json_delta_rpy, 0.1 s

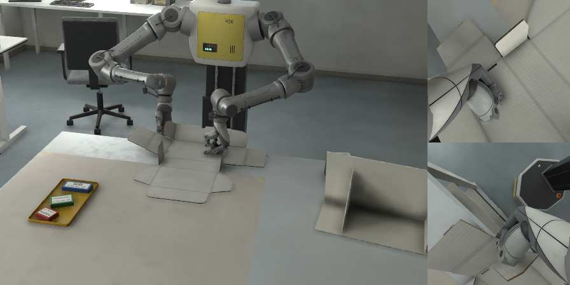R 490 -187 21, 86 16 -48, -47 -9 -88, 0, tips 23 48 87, 18 54 135, 7 47 80, -11 44 71. L 576 39 13, 0 -65 -76, -1 -76 65, 0, tips 23 -48 87, 19 -48 133, 7 -47 80, -11 -43 71. Base. Camera 2429 398 975, -89 -16 -44, -19 98 3

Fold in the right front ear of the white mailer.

{"right": {"position": {"x": 0.0, "y": 5.9, "z": 8.3}, "rotation": {"roll": 0.6, "pitch": -2.2, "yaw": 0.0}}, "left": {"index": {"index_x": 0.0, "index_y": 1.7, "index_z": -0.5}}}
